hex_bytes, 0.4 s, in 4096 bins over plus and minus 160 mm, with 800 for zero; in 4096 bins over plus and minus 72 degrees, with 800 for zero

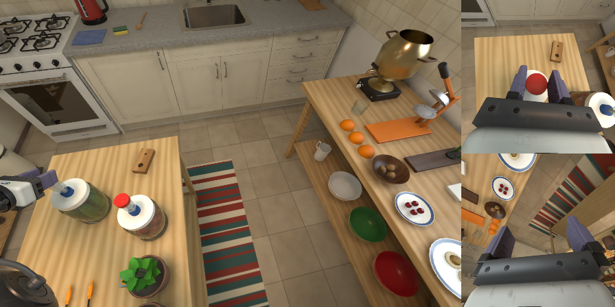R 622 348 50, -1 100 5, -54 4 -84, 94. L -528 503 259, 6 58 81, 100 0 -7, 39. Base. Camera 776, 0 83 56, 100 0 0

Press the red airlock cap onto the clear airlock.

8008008008008008000008248007058008008004D6800800800
